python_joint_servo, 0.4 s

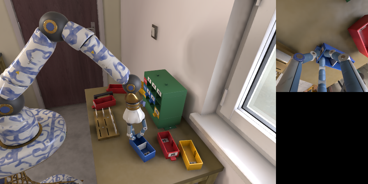R joints -7 35 -25 102 12 42 53, 529 -129 40, 5 -12 -99, 25 -96 13, 13, tips 0 -15 146, 12 7 146, -12 7 146. Torso joints 514. Base. Camera 347 -651 619, 28 80 -53, 95 -31 4
arm.servo_j([-0.122, 0.603, -0.439, 1.783, 0.205, 0.736, 0.928])
arm.gripper.move(0.013)
arm.move_thumb(0.000, -0.015, 0.146)
arm.move_index(0.012, 0.007, 0.146)
arm.move_middle(-0.012, 0.007, 0.146)
torso.move(0.514)
base.move(0.000, 0.000, 0.000)

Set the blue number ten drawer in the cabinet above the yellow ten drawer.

arm.servo_j([-0.121, 0.611, -0.435, 1.786, 0.209, 0.724, 0.926])
arm.gripper.move(0.002)
arm.move_thumb(0.000, -0.009, 0.147)
arm.move_index(0.007, 0.004, 0.147)
arm.move_middle(-0.008, 0.005, 0.146)
